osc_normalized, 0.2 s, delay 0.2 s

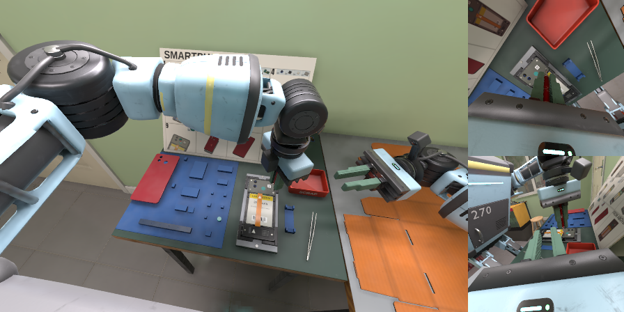R 477 -191 113, -32 95 0, 95 32 0, 20. L 481 -53 69, 0 0 -100, -86 -50 0, 10. Base. Head 9 49. Camera 221 12 443, 65 10 -75, 15 -99 0

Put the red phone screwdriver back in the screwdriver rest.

[0.000, 0.000, 0.000, 0.000, 0.000, 0.000, 0.64, -0.004, 0.002, 0.056, -0.001, -0.003, 0.009, 1.00, 0.000, 0.000, 0.000, 0.000, 0.000]
